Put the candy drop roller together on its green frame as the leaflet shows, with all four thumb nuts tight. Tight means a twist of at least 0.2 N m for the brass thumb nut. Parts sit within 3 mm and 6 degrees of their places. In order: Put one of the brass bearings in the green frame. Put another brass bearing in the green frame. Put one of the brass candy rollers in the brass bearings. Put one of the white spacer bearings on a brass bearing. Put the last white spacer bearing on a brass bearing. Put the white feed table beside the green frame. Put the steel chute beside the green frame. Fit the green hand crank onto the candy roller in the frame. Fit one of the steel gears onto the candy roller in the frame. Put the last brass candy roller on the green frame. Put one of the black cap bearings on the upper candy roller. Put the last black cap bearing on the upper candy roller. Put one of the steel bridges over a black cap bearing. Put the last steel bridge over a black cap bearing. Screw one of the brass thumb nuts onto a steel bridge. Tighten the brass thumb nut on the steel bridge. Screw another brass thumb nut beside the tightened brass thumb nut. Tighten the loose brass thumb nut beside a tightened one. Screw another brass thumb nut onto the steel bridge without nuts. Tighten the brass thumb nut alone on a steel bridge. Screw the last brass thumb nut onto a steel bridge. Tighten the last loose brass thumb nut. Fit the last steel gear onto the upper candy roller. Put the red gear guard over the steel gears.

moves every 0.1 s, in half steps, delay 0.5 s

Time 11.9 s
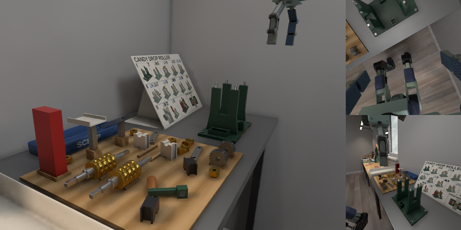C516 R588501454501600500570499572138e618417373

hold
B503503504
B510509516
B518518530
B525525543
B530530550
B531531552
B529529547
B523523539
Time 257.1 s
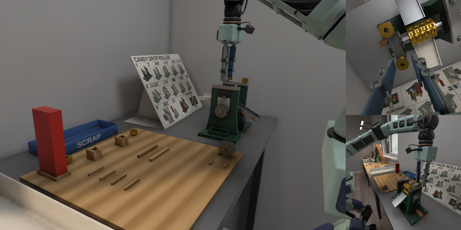C516 R556530491500600500438500421037e535459405

R421518459499432498500
R414538456500428500500
R413544454500428500503
R413544454500428500500e474500457
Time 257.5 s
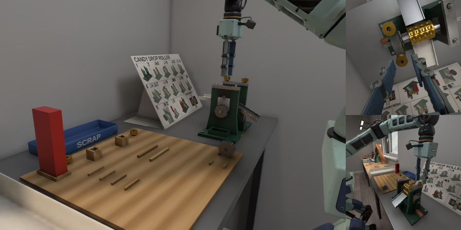C516 R555525491500600500446500416037e537456404

R411544455500428500500
R413544454500428500500
R413542454498428501500
R411542455498428501500
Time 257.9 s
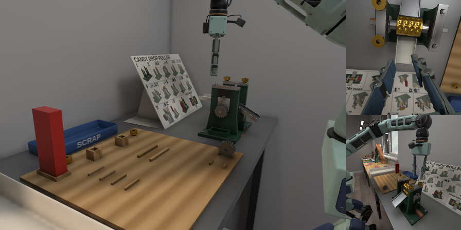C516 R539526483501600500492500400037e532453395

R412544457500428500500e480512477
R413544454500428500500e480514477
R411544453501428502500e482514480
R414544456499428503500e483516486
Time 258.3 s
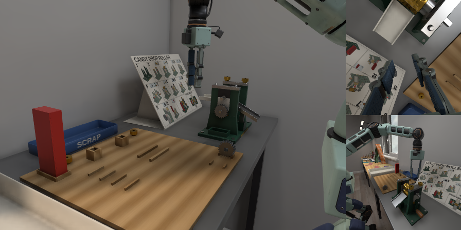C516 R520536473501600500545500411040e527453386

R413544454498428501500e483522489
R414544456500430500500e482524492
R421540459501434502500e483524493
R435540465499444503500
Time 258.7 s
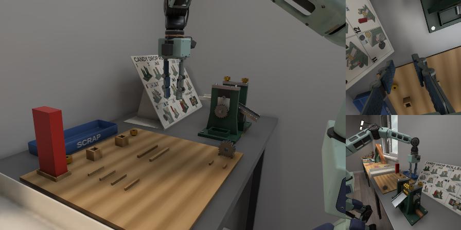C516 R501545463501600500585499448040e524455381

R452538474499458503500
R472530486501472502500
R487522493500486500500
hold
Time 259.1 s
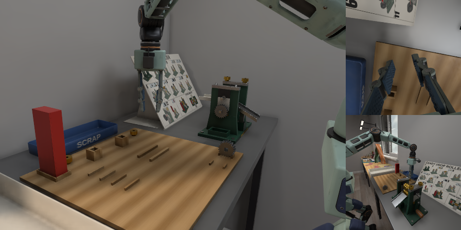C516 R482555453501600500600499499040e519460378

hold
R500500500501500502500
R500500500
hold
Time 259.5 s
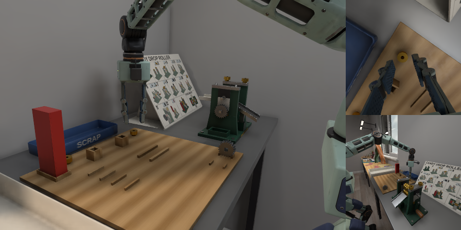C516 R471563448501600500594499533040e517465378

R501500502
R501510502
R502520504498502501500
R502530504
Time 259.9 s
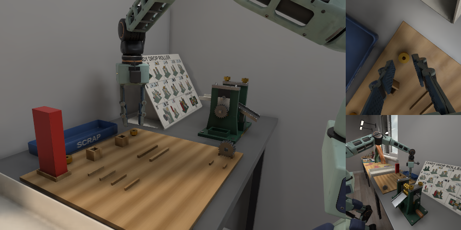C516 R470564448501600500594499535040e516466378

R502534504
R500528500
R500518500
R500508500
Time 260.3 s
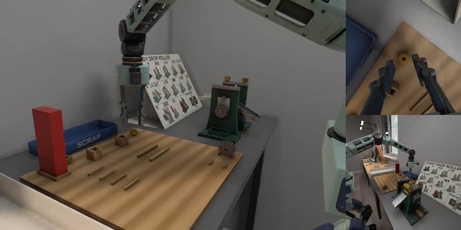C516 R470566448500600500594500535040e516466379

hold
hold
R500500500500500500473
hold
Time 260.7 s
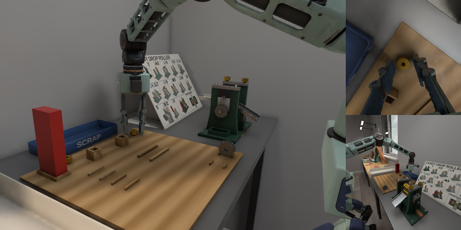C516 R471572448500600499594500534040e515469380

hold
hold
hold
hold
R500494500
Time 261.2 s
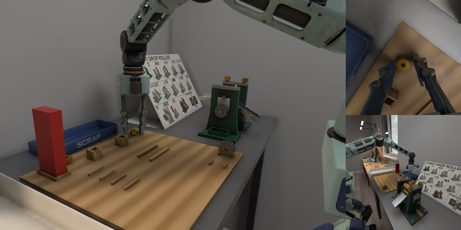C516 R471573448500600499594500534038e515469380

R500486500
R500474500
R500464500
R500464500
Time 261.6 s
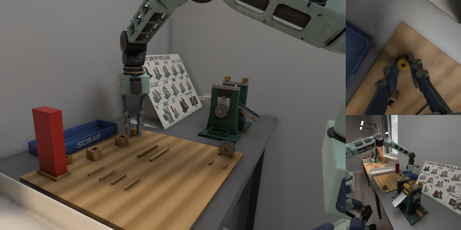C516 R471573448500600499594500534023e515469380

R500474500
R500486500e499498494
R500494500
hold
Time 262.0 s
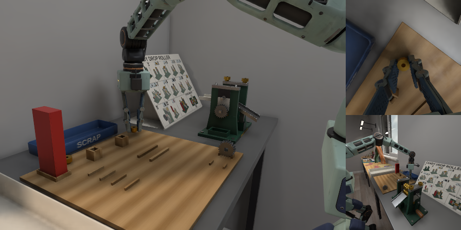C516 R471569448500600500594500534023e516468380

hold
hold
R500488500500496500500
R502472499500490500500
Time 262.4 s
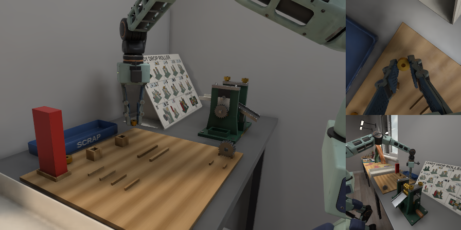C516 R471564448500600499594500534023e517465379

R508450502500476500500
R518436504500460500500
R537438509500444500500
R555450513500434500500
R563464516500430500500
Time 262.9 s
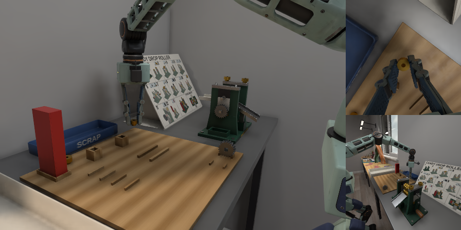C516 R471563448500600499594500535023e517465379

R566470516502428499500e540456506
R566472516501428497500e538462507
R566472516499426498500e542462509
R569472517499426498500
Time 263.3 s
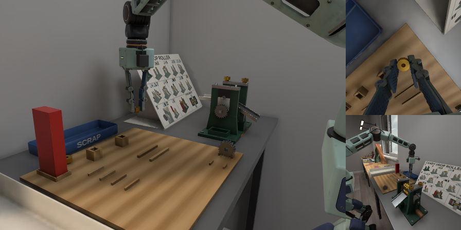C516 R475551449500600500580500560023e522456379

R568474515500426500500
R566474516500428500500
R566472516501428497500
R566472516501428497500
